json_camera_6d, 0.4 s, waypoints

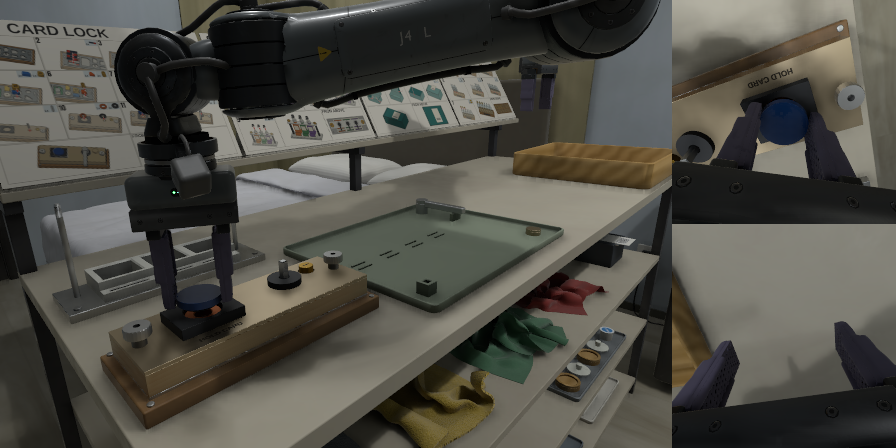R 495 -293 1074, 3 96 29, -73 22 -65, 94. L -141 67 445, 3 96 29, -97 10 -21, 44. Base. Camera 271, -3 -96 -29
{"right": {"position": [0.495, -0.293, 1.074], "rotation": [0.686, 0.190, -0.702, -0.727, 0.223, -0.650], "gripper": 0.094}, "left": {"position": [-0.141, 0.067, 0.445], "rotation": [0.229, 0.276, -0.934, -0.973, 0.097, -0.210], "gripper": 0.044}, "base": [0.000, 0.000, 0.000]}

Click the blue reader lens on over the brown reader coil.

{"right": {"position": [0.495, -0.293, 1.074], "rotation": [0.686, 0.190, -0.702, -0.727, 0.223, -0.650], "gripper": 0.094}, "left": {"position": [-0.139, 0.076, 0.448], "rotation": [0.229, 0.276, -0.934, -0.973, 0.098, -0.210], "gripper": 0.034}, "base": [0.000, 0.000, 0.000]}
